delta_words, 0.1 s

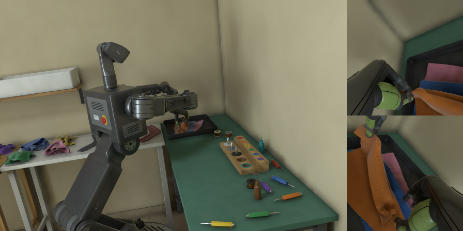R -12 602 1789, 5 100 6, 90 -7 43, 22, tips 15 21 124, 15 73 125, 6 44 74, -10 40 66, -22 39 59. L 10 559 1970, 8 100 1, -86 8 -51, 0, tips 16 -39 125, 19 -52 126, 6 -45 62, -10 -43 56, -22 -42 51. Base. Camera 663, -4 29 96, 99 12 0

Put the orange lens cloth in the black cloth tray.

R left 4 down 6 away 4 tipnear 1 tipleft 1 open 1t500500500i500500500m500500500r500500500l500500500 L right 0t501479492i501519492m500500500r500500500l500500500 B500500500
